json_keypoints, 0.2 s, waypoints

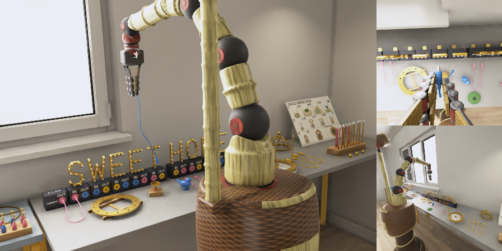R 685 97 462, 6 -1 -100, -1 -100 1, 10. Base. Camera -811 771 671, 82 -52 -22, -54 -84 -3
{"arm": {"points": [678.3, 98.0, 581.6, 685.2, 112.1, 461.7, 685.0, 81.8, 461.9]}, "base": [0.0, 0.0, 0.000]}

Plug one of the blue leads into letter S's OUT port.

{"arm": {"points": [678.9, 97.3, 581.3, 685.7, 106.3, 461.4, 685.5, 86.3, 461.6]}, "base": [0.0, -0.3, 0.000]}
